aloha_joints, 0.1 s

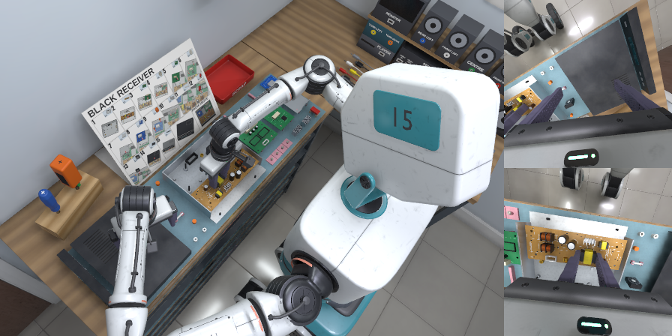R joints 97 6 -103 88 97 -78 78, 428 35 75, 0 0 -100, -4 100 0, 38. L joints 107 67 -102 113 95 -86 28, 429 313 144, 8 -2 -100, 30 95 0, 128. Torso joints 338. Base. Camera 108 455 1109, 23 -44 -87, -75 -65 14
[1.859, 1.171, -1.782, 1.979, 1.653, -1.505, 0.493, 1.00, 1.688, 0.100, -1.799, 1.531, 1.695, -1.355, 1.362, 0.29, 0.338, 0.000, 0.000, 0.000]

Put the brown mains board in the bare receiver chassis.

[1.859, 1.172, -1.782, 1.980, 1.653, -1.505, 0.493, 1.00, 1.686, 0.098, -1.801, 1.528, 1.694, -1.355, 1.361, 0.01, 0.338, 0.000, 0.000, 0.000]
